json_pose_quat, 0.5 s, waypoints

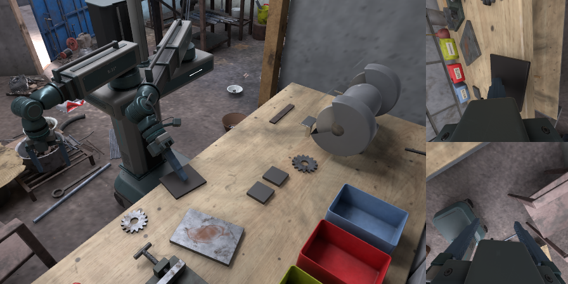R 134 -578 839, 0 0 -100, -51 -86 0, 80. L 588 -384 924, 76 -6 -64, -64 6 -76, 0. Camera 1056 -807 1568, -50 59 -63, 77 64 0
{"right": {"position": [0.134, -0.578, 0.839], "rotation": [0.002, -0.964, 0.266, 0.000], "gripper": 0.080}, "left": {"position": [0.588, -0.384, 0.924], "rotation": [0.287, -0.613, 0.668, -0.309], "gripper": 0.000}}

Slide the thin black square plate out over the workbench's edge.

{"left": {"position": [0.572, -0.377, 0.920], "rotation": [0.279, -0.617, 0.670, -0.304]}}
